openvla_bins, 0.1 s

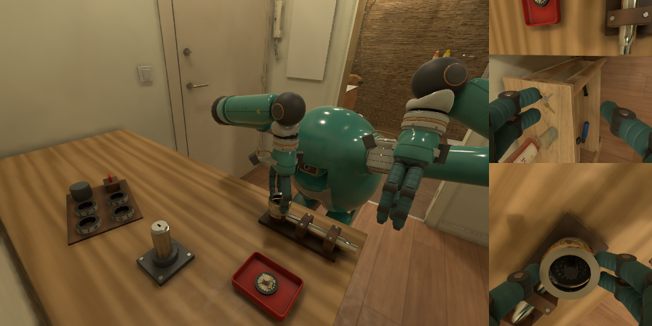R 92 93 585, -1 89 46, -9 -45 89, 52, tips 0 -36 146, 12 32 146, -12 33 146. L 260 90 388, -25 96 9, 62 9 78, 59, tips 0 38 146, 12 -38 146, -12 -38 147. Base. Camera 430, 2 -89 -46

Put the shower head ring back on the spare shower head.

128 131 129 128 128 128 74 128 128 128 128 128 128 128 128 128 128 128 128 128 128 128 120 128 128 128 128 128 128 128 128 128 128 128 128
